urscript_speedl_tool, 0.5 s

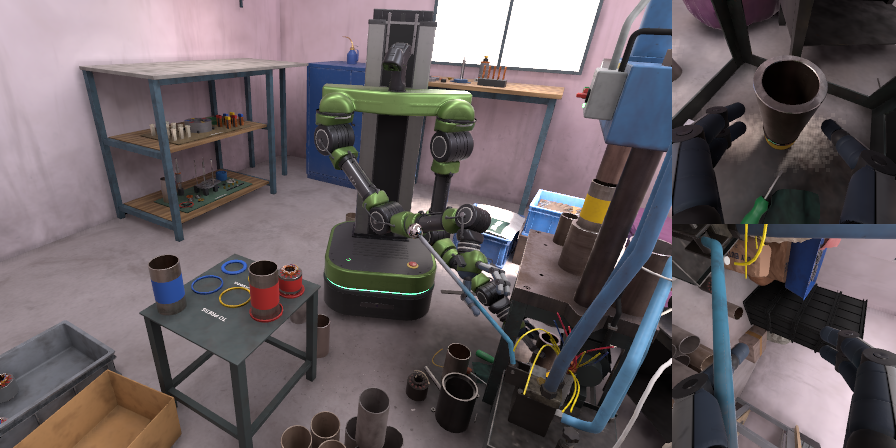R 407 592 783, 16 33 -93, 42 -87 -24, 79, tips 0 -48 146, 12 47 147, -12 48 146. L 750 962 1032, 78 62 -14, -17 0 -99, 84, tips 0 51 146, 12 -50 147, -12 -50 146. Base. Camera 1119, 2 45 89, 100 -4 0

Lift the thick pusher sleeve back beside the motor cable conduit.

speedl(in_tool([0.000, 0.000, 0.000, 0.00, 0.00, 0.00]), a=5) # right
rq_move(126) # right
set_thumb([0.000, -0.002, 0.000]) # right
set_index([0.000, 0.000, 0.000]) # right
set_middle([0.000, 0.000, 0.000]) # right
speedl(in_tool([0.002, 0.003, 0.043, 0.00, 0.00, 0.00]), a=5) # left
rq_move(86) # left
set_thumb([0.000, 0.000, 0.000]) # left
set_index([0.000, 0.000, 0.000]) # left
set_middle([0.000, 0.000, 0.000]) # left
set_base([0.000, 0.000, 0.000])
